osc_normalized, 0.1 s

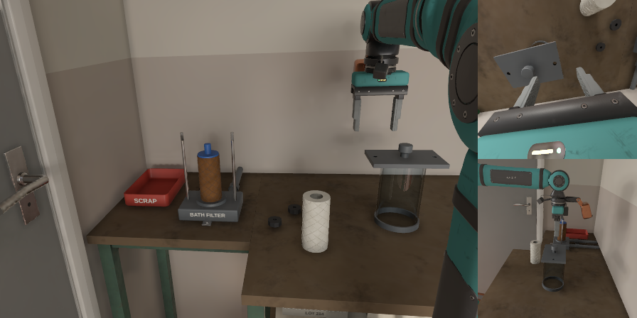R 468 -339 251, 0 -1 -100, 61 79 -1, 72. Camera -50 324 469, 81 -47 -35, -51 -86 -4

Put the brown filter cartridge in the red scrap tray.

[0.099, 0.113, 0.015, 0.000, 0.000, 0.000, -0.31]
